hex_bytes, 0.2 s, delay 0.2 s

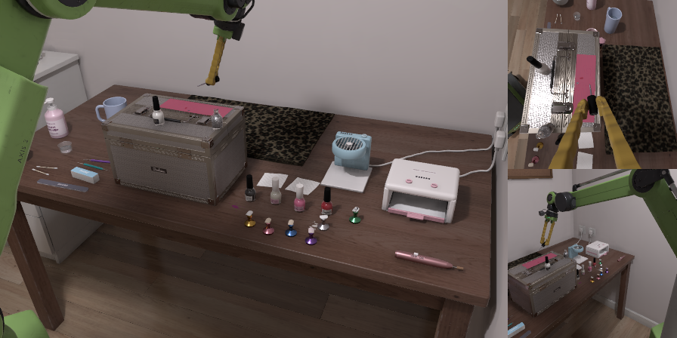R -133 473 1241, -31 93 21, 20 -15 97, 16. Camera 1507, -2 53 85, 100 4 0

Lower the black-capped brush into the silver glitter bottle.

81D7BC72A7FC65C716FFF
